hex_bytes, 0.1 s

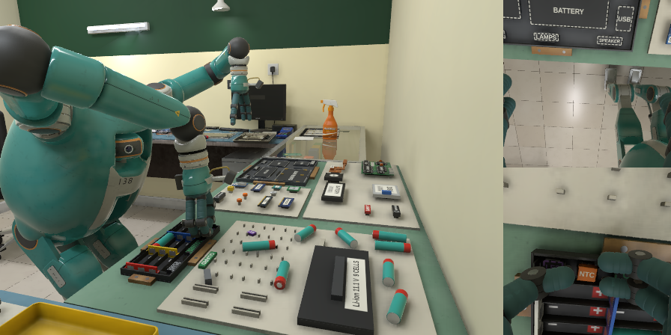R -100 311 698, 13 99 -4, -14 -2 -99, 18, tips 0 -19 130, 12 17 130, -12 17 131. L -42 123 1237, 0 100 0, -29 0 -96, 126, tips 0 75 145, 12 -74 147, -12 -74 147. Base. Camera 327, 0 24 97, 100 2 0

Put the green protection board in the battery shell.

8078017CD800800800DA2800800800800800800800800800800800800800800800000800800800800800800800800800800800800
